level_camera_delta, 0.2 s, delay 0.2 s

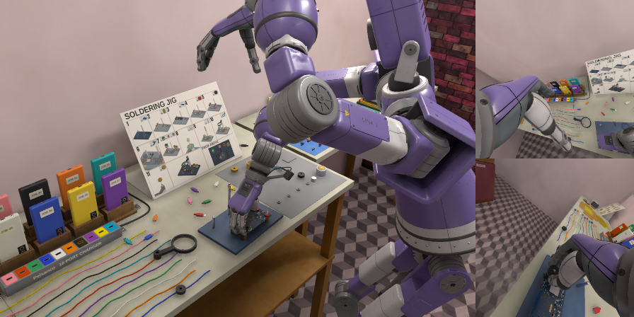R 42 824 978, 0 100 1, -64 1 -77, 16, tips 12 31 124, 25 61 125, 7 64 125, -10 43 55. L -7 336 948, 0 100 0, 98 0 -19, 96, tips 15 12 123, 21 -106 124, 4 -106 125, -13 -107 122. Base. Camera 877, 1 52 85, 100 -3 0

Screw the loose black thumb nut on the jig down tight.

R499499501500552501484t508525490i497489496m499485493r500500500 L500500500
